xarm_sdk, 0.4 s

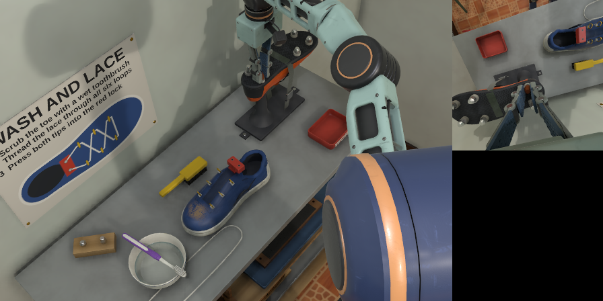R 632 -293 219, 0 0 -100, -9 100 0, 14. Base. Camera -73 336 1132, 50 -35 -79, -65 -76 -7
arm.set_servo_cartesian([632.0, -293.2, 219.0, -179.9, -0.1, -174.6])
arm.set_gripper_position(88)
base.move(0.0, 0.0, 0.0)

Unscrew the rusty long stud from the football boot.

arm.set_servo_cartesian([632.1, -292.9, 218.9, -179.9, 0.3, -123.1])
arm.set_gripper_position(3)
base.move(0.0, 0.1, 0.0)
